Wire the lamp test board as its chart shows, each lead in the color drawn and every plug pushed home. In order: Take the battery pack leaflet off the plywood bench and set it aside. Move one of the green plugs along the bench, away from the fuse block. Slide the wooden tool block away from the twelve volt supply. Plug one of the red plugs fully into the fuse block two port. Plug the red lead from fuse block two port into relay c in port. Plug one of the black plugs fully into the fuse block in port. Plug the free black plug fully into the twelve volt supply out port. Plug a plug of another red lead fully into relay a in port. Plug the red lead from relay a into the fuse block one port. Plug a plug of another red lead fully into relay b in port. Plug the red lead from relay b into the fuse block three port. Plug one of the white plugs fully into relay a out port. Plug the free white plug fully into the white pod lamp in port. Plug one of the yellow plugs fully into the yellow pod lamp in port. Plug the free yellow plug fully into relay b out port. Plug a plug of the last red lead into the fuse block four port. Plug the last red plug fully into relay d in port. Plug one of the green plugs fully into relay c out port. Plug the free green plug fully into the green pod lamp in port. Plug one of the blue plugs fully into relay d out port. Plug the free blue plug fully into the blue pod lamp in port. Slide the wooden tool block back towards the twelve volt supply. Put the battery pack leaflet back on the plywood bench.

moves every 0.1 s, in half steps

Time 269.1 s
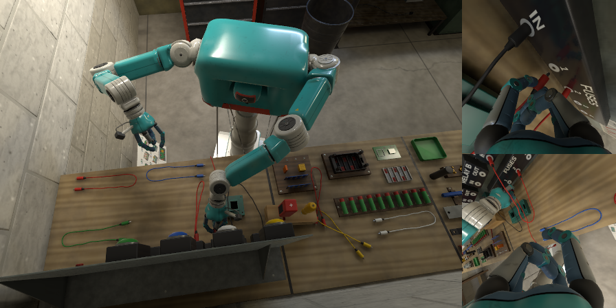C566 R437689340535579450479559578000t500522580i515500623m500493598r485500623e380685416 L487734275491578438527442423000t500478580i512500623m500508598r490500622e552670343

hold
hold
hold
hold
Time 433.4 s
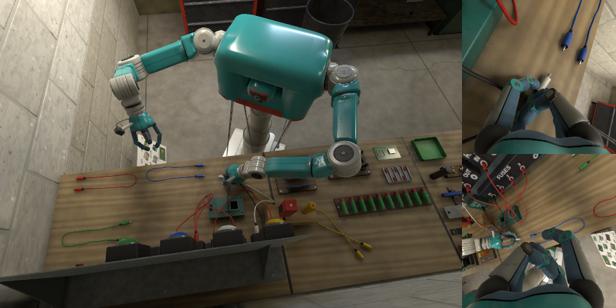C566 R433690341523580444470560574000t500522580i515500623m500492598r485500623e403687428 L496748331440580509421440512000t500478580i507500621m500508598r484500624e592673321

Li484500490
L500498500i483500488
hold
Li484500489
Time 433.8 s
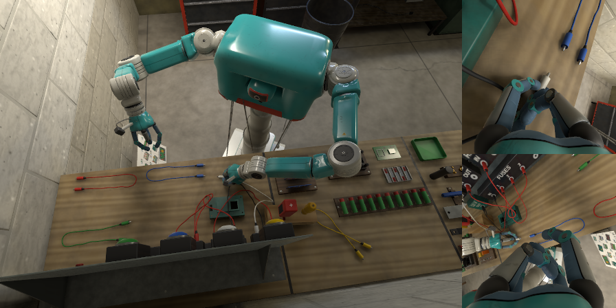C566 R433690341523580444470560574000t500522580i515500623m500493598r485500623e403687428 L496748331440580509421440512000t500478580i506500620m500508598r485500624e592673321

Li485500490r516500492
Lr517500492
hold
hold
L499478501500498500500
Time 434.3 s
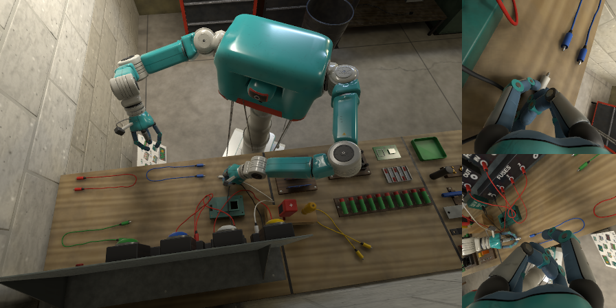C566 R433690341523580444470560574000t500522580i515500623m500492598r485500623e403687428 L496748331440580509421440512000t500478580i506500620m500508598r485500624e592673321

L496454501501492499500
L494432500503484500500
L494428497501474501500
L496432493503468503500
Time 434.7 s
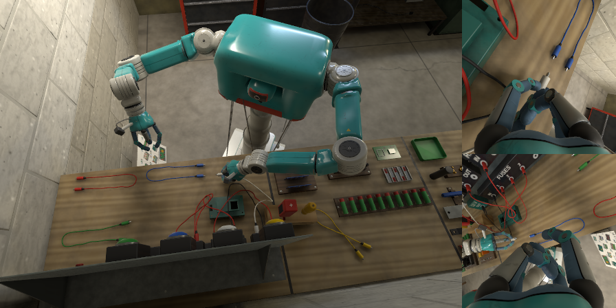C566 R433690341523580444470560574000t500522580i515500623m500493598r485500623e403687428 L495738330440580505420440504000t500478580i505500620m500508598r484500625e593665321

L497442492504466501500
L498446490506464503500e506472503
L499448493506464503500e499474504
L497448494504464501500e499474504
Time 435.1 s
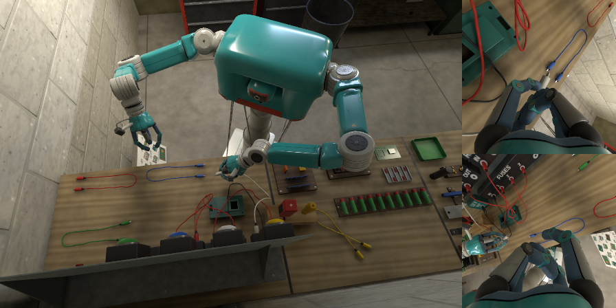C566 R433690341523580444470560574000t500522580i515500623m500493598r485500623e403688428 L494726328439579491423438482000t500478580i505500620m500508598r484500625e594659321

L497448492504464501500e492476506
L497448492506464503500e494476506
L497448492504464504500e490476507
L497448492503464503500
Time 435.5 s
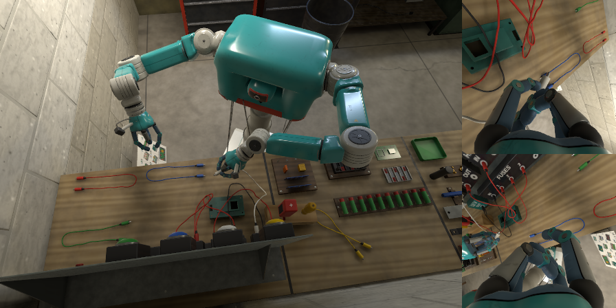C566 R433690341523580444470560574000t500522580i515500623m500493598r485500623e403688428 L494715325442578476434438458000t500478580i505500620m500508598r484500625e593654323

L497448492504464501500
L497448492504464501500
L498448487504464501500
L500450483504464504500
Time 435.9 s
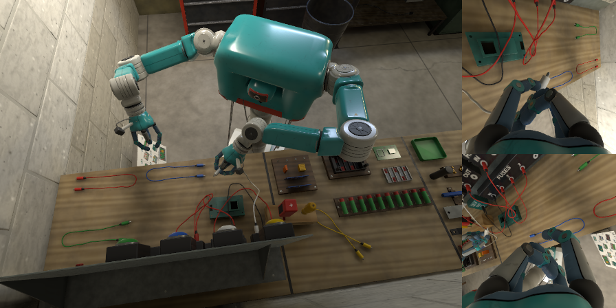C566 R433690341523580444470560574000t500522580i515500623m500493598r485500623e403688428 L493704323449578464448439440000t500478580i505500620m500508598r484500625e589648325

L501452476503464503500
L501452467503464503500e487472513
L501450462501464504500e487472513
L504454456501464504500e489478511
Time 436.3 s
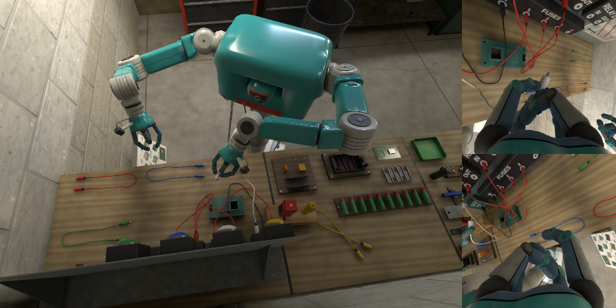C566 R433690341523580444470560574000t500522580i515500623m500492598r485500623e403687428 L494694315458578453468439427000t500478580i505500620m500508598r484500625e586642327

L506454450501464504500
L506454448500464506500
L506454448500466506500
L506456448501466504500
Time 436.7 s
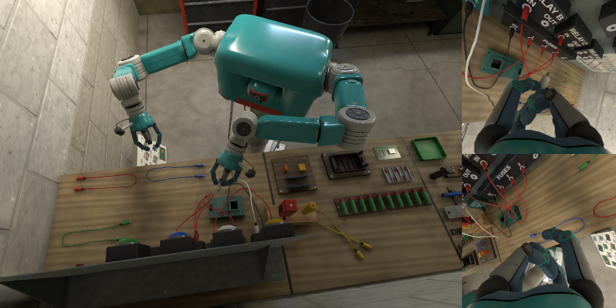C566 R433690341523580444470560574000t500522580i515500623m500493598r485500623e403687428 L495684304469577444491439421000t500478580i505500620m500508598r484500625e584639330

L506456445501464504500
L509462436499466504500
L513472426499470504500
L515482425500480503500
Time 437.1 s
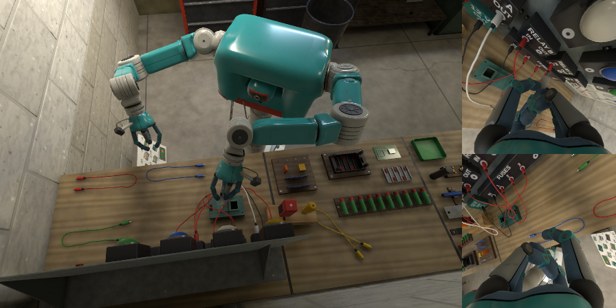C566 R433690341523580444470560574000t500522580i515500623m500493598r485500623e403687428 L497677292480576439510439421000t500478580i505500620m500508598r484500625e579638332

L513492432499488501500
L509496450
L505496469
L501496484
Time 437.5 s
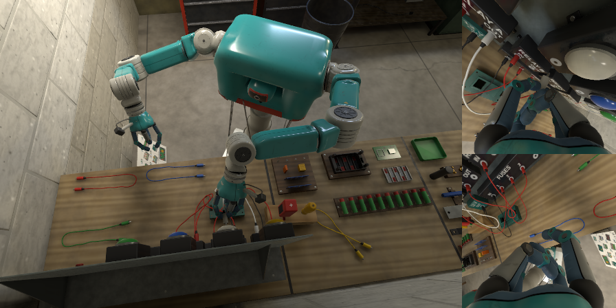C566 R433690341523580444470560574000t500522580i515500623m500493598r485500623e403687428 L499676278484576437517440422000t500478580i505500620m500508598r484500625e577641331

L501496493
hold
hold
hold
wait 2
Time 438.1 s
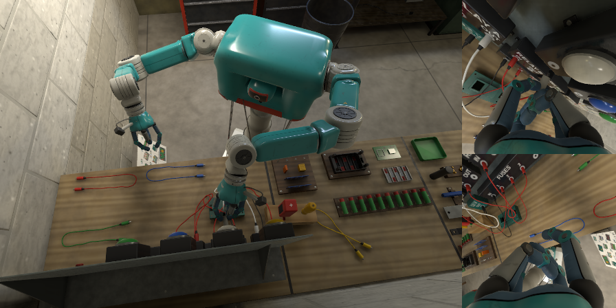C566 R433690341523580444470560574000t500522580i515500623m500492598r485500623e403687428 L499676277484576437517439422000t500478580i505500620m500508598r484500625e577641331

hold
hold
L501496504
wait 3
L501496499501502501500
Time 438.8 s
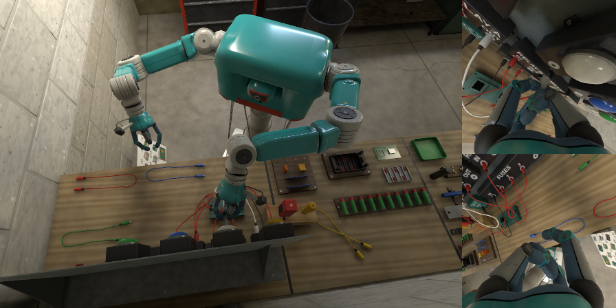C566 R433690341523580444470560574000t500522580i515500623m500493598r485500623e403687428 L499676277484576437517439422000t500478580i505500620m500508598r484500625e577641331

L503496494501504501500
L504496493503506500500
L504496493503508500500
L504496493501506501500
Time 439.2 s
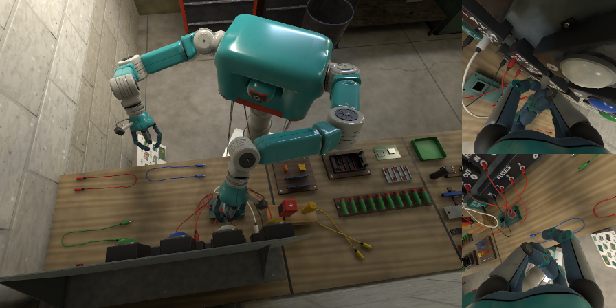C566 R433690341523580444470560574000t500522580i515500623m500493598r485500623e403687428 L500676276481577439514441421000t500478580i505500620m500508598r484500625e578642330

L504496493501504501500
L504496493500504500500
L501496493
L501498496
